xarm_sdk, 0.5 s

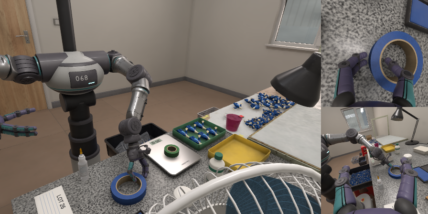R 347 -225 1001, 16 98 -7, 97 -17 -14, 83, tips 0 -50 96, 8 49 97, -8 49 97. L 480 20 767, 53 -13 -84, 10 -97 21, 30, tips 0 23 96, 8 -18 97, -8 -17 97. Camera 879 -267 1244, -68 62 -40, 66 75 5
right.set_servo_cartesian([346.9, -225.2, 1001.3, -115.7, -80.8, 16.1])
right.set_gripper_position(850)
right.move_thumb(0.0, -49.8, 96.1)
right.move_index(7.6, 49.0, 96.9)
right.move_middle(-7.6, 49.0, 96.9)
left.set_servo_cartesian([480.3, 20.3, 766.8, 166.1, -30.4, 12.8])
left.set_gripper_position(304)
left.move_thumb(0.0, 23.4, 95.8)
left.move_index(7.6, -17.7, 96.5)
left.move_middle(-7.6, -17.5, 96.5)

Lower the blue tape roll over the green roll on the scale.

right.set_servo_cartesian([346.8, -225.0, 1001.3, -115.8, -80.8, 16.1])
left.set_servo_cartesian([480.3, 19.9, 764.2, 166.1, -30.4, 12.8])
left.set_gripper_position(239)
left.move_thumb(0.0, 17.1, 95.7)
left.move_index(7.6, -15.7, 96.4)
left.move_middle(-7.6, -15.4, 96.4)
